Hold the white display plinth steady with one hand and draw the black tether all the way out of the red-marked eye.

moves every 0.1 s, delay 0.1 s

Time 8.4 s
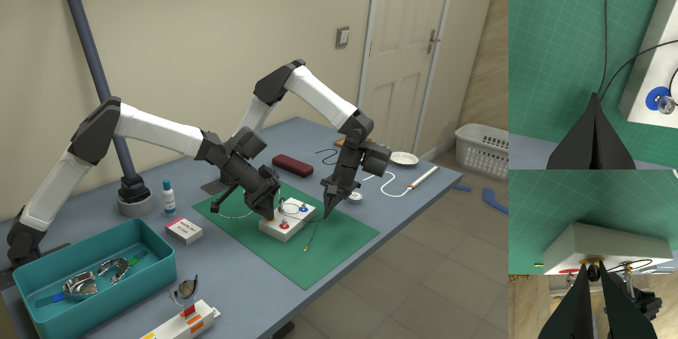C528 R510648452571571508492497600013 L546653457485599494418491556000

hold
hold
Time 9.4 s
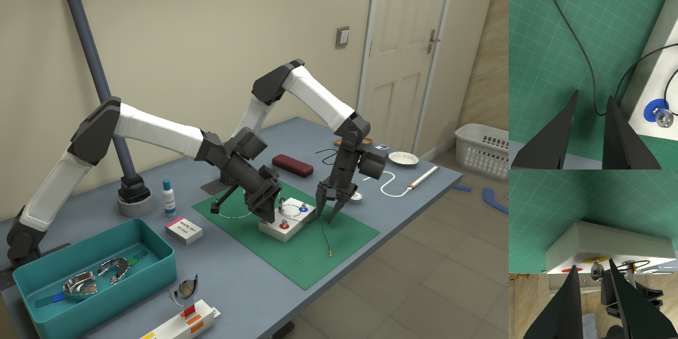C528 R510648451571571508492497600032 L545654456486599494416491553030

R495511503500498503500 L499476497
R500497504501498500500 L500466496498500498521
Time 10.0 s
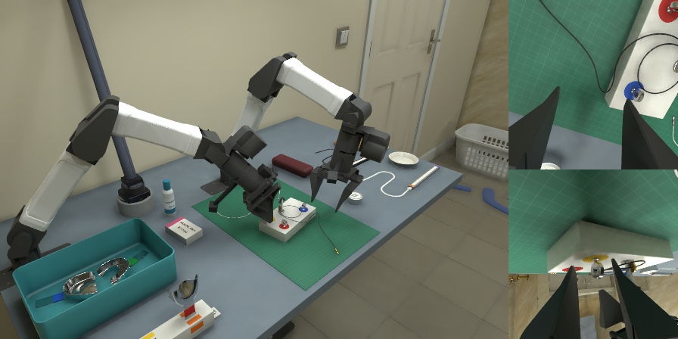C528 R508645451569572508492497600048 L545640456486599493416492553069

R485435500 L500465497
R485443500502499496506 L499474498
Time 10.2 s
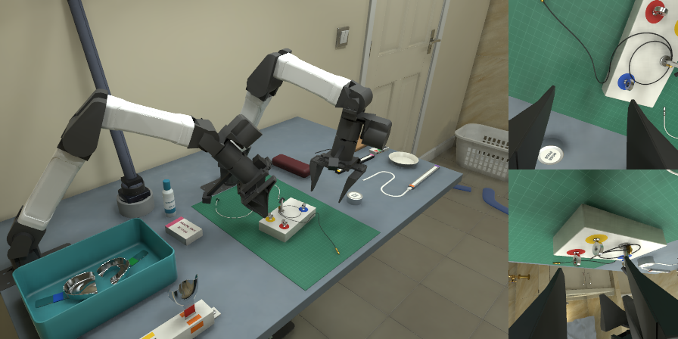C528 R505637450569572508491498600069 L545632456488599492415494553074

R487460500 L499483498
R489475500
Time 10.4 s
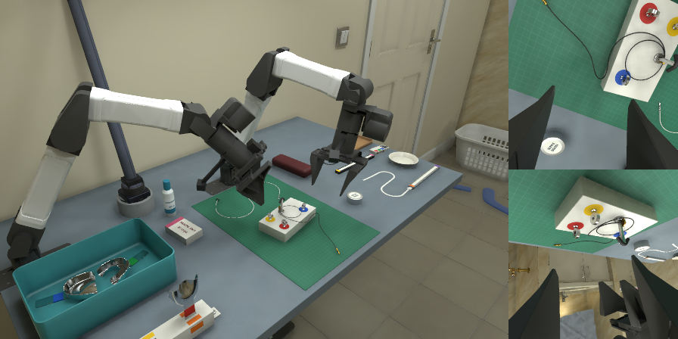C528 R502627450571570508491497600075 L545629456488599492415494553074

R492484501
hold
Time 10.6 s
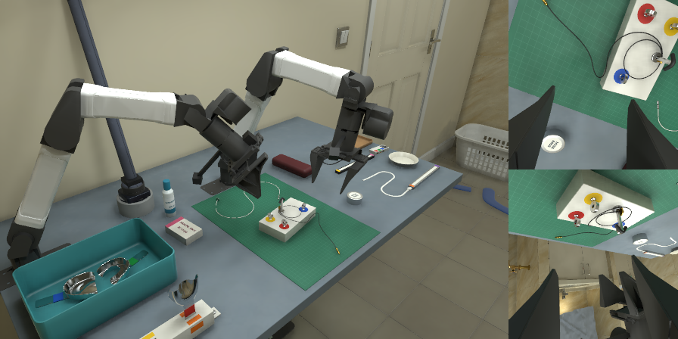C528 R501623449571570508491497600075 L545628456488599492415494553074

hold
L499492498498500499500
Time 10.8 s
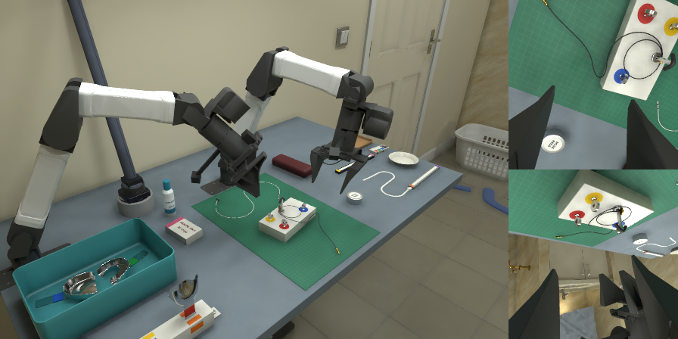C528 R500623449571570508491497600075 L545628456488599492415494553074

hold
hold
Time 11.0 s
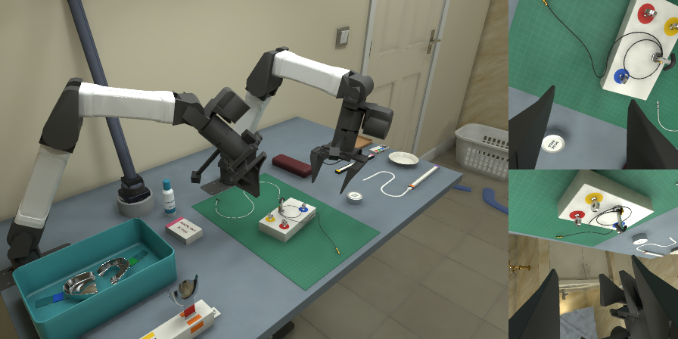C528 R500623449571570508491497600075 L546628456488599492415494553074

hold
hold
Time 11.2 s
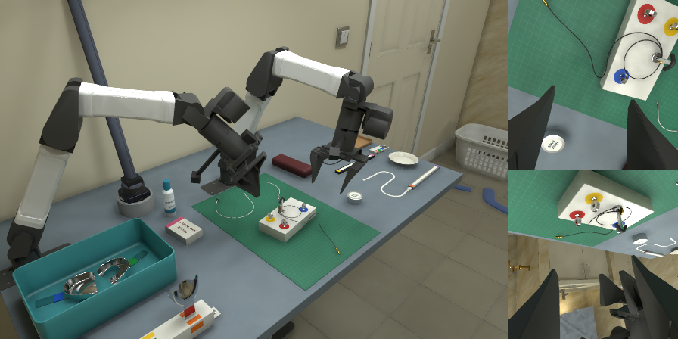C528 R500623449571570508491497600075 L545628456488599492415494553074

hold
hold
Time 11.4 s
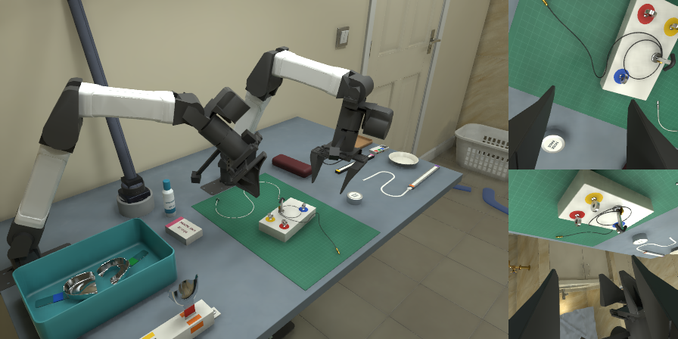C528 R500623449571570508491497600075 L545628456488599492415494553074

done
